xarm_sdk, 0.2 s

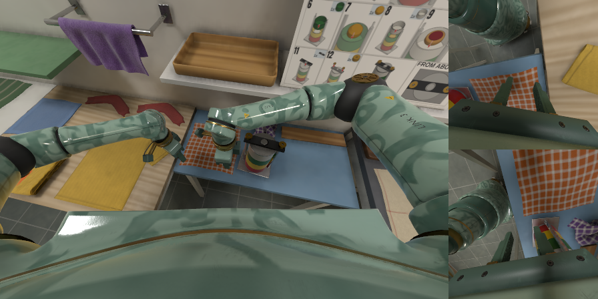R 338 -17 161, -1 -10 -100, 99 -17 1, 43. L 385 187 96, -5 -17 -98, 62 77 -16, 43. Base. Camera 105 -1 662, 48 0 -88, -1 -100 0
right.set_servo_cartesian([338.5, -16.7, 160.7, 179.5, 5.6, 80.0])
right.set_gripper_position(332)
left.set_servo_cartesian([385.3, 187.5, 95.8, -170.5, 4.0, 142.0])
left.set_gripper_position(330)
base.move(0.0, 0.0, 0.0)

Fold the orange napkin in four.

right.set_servo_cartesian([343.2, -18.7, 139.1, 179.5, 5.6, 78.5])
left.set_servo_cartesian([387.4, 187.2, 91.4, -172.4, 4.2, 133.8])
base.move(0.1, 0.0, 0.0)
